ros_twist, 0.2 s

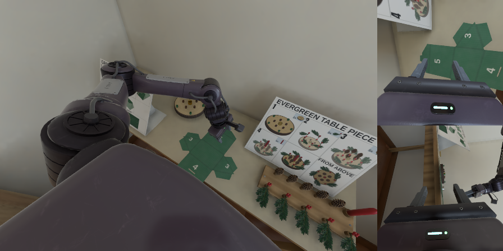R 206 93 0, 53 85 0, 0 0 100, 67. L 480 177 138, 31 -18 -93, -95 -6 -31, 63. Base. Camera 106 51 718, 42 40 -82, 69 -72 0

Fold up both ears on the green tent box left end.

right_twist: {linear: {x: -0.002, y: 0.001, z: -0.002}, angular: {x: -0.01, y: 0.01, z: -0.01}}
right_gripper: {position: 0.032}
left_twist: {linear: {x: -0.136, y: 0.048, z: -0.145}, angular: {x: 0.33, y: 0.59, z: 0.04}}
left_gripper: {position: 0.030}
cmd_vel: {linear: {x: 0.000, y: 0.000}, angular: {z: 0.00}}
